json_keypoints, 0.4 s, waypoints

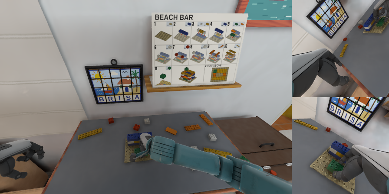R 444 -79 45, 5 25 -97, 99 -17 1, 15, tips 15 26 124, 15 66 125, 7 44 63. L 439 301 153, 0 0 -100, -91 42 0, 26, tips 15 -18 124, 15 -75 125, 6 -44 74. Base. Head -16 34. Camera 167 -24 547, 80 -23 -56, -28 -96 0
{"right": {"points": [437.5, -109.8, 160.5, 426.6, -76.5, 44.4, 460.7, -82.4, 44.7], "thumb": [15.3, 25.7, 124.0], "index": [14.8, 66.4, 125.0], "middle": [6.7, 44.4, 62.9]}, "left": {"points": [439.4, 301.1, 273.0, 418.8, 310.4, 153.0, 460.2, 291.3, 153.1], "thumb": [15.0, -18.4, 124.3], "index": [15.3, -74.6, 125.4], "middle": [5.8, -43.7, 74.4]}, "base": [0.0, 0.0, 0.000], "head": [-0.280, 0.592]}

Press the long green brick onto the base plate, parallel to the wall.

{"right": {"points": [437.3, -109.6, 157.3, 433.7, -77.5, 41.3, 453.4, -80.9, 41.4], "thumb": [17.3, 46.5, 118.0], "index": [17.8, 47.2, 119.1], "middle": [6.8, 44.4, 62.8]}, "left": {"points": [439.7, 301.1, 273.1, 419.0, 310.4, 153.0, 460.4, 291.3, 153.1], "thumb": [15.2, -17.9, 124.3], "index": [15.1, -74.5, 125.3], "middle": [5.7, -43.7, 74.6]}, "base": [-0.1, -0.1, 0.000], "head": [-0.278, 0.592]}
